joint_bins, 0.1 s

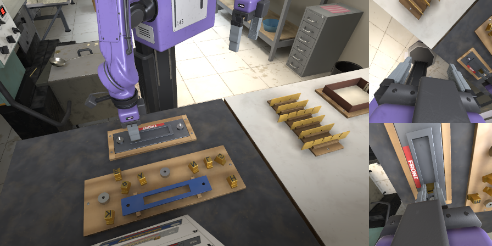R joints 158 12 -39 132 20 -28 -105, 303 -448 34, 0 0 -100, 87 -50 0, 19. L joints 130 3 73 86 102 98 -136, 415 -82 231, 0 0 -100, 0 -100 0, 94. Torso joints 692. Base. Camera 720 -665 526, -48 51 -71, 73 68 -1

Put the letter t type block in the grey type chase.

128 128 128 128 128 128 128 90 128 128 128 128 128 128 128 255 128 128 128 128
